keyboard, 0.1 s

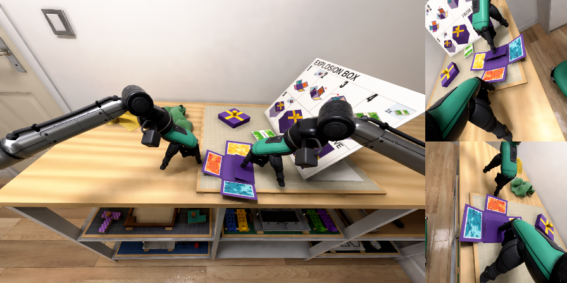R 154 333 255, 11 99 -8, -78 13 61, 72, tips 15 -12 123, 15 106 123, 6 44 74, -10 40 67, -21 39 60. L -78 339 291, -15 99 -6, -92 -16 -37, 70, tips 15 12 123, 16 -101 125, 6 -44 74, -10 -40 66, -21 -39 60. Base. Camera 375, 3 65 76, 100 -4 0

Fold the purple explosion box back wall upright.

R> x1 index 1 -1 0 L> d6 r3 s1
